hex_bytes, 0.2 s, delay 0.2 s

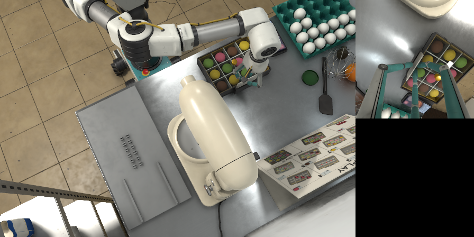R 228 1107 477, 1 100 2, -47 -1 89, 11, tips 0 -13 199, 9 7 199, -10 7 199. Base. Camera 1189, -3 96 28, 100 3 0

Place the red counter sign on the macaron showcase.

7FB8017BD800800800DD98007BA80084681F8017BE81C800800800800
